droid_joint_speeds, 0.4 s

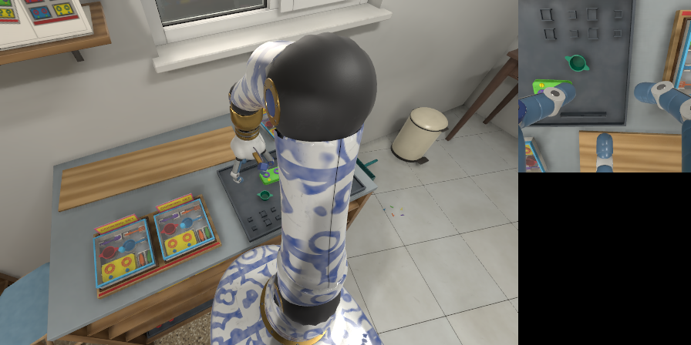R joints 9 10 0 121 0 48 -68, 421 -55 211, 1 0 -100, 52 85 1, 64, tips 0 -40 147, 35 20 147, -35 20 147. Torso joints 514. Base. Camera 7 117 781, 55 -27 -79, -44 -90 0

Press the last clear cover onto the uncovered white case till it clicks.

[0.01, 0.00, -0.01, -0.01, 0.00, 0.00, -0.02, 0.55, 0.000, 0.000, 0.000, 0.000, 0.000, 0.000, 0.000, 0.000, 0.000, 0.000, 0.000, 0.000, 0.000]
